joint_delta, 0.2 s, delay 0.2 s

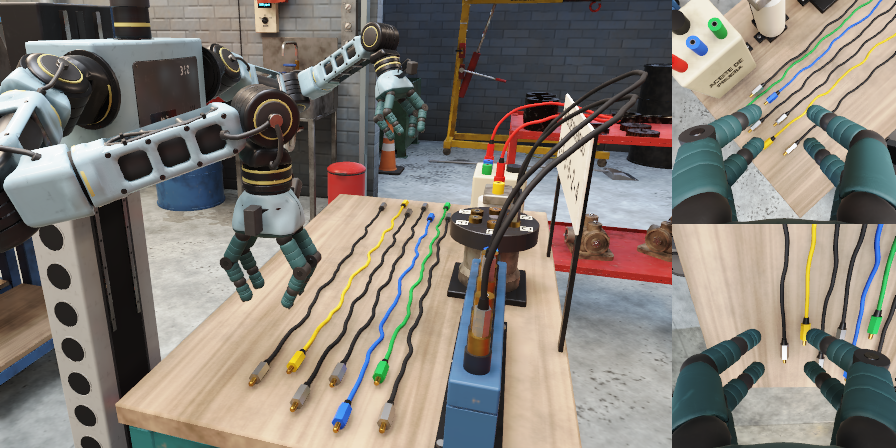R joints 52 63 -45 113 78 -105 42, 437 -293 101, 0 0 -100, 100 0 0, 40, tips 19 -29 131, 19 28 131, -19 28 131, -19 -28 131. L joints 32 69 -9 109 88 -91 74, 488 336 199, 36 -32 -88, -67 -74 -1, 40, tips 18 28 131, 19 -28 131, -19 -28 131, -19 28 131. Torso joints 636. Base. Camera 703 -868 417, -28 90 -34, 95 30 0

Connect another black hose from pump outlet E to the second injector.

Ri500500500m500500500r500500500 L550478423501501407381501i500499500m500500500r500501500 B500500500
